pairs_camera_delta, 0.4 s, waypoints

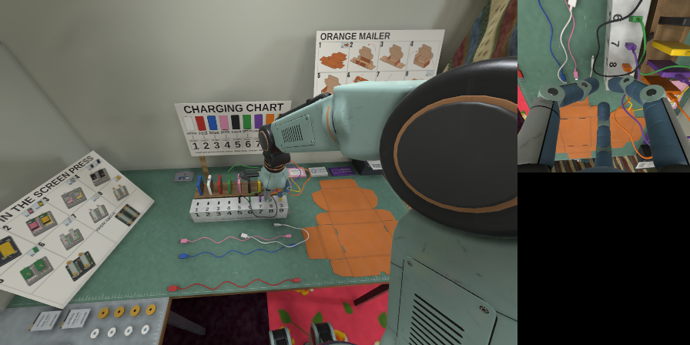R 43 77 637, -1 65 76, 40 -70 59, 24, tips 0 -15 146, 13 7 147, -26 15 147. Base. Camera 695, 0 -71 -71

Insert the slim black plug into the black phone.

position x=+18 y=+44 z=+47 rotation rx=+7.5 ry=+1.6 rz=+2.9 grip=+1 index index_x=+0 index_y=+0 index_z=+0 middle middle_x=+0 middle_y=+0 middle_z=+0 | base forward=+0 left=+0 turn_left=+0.0
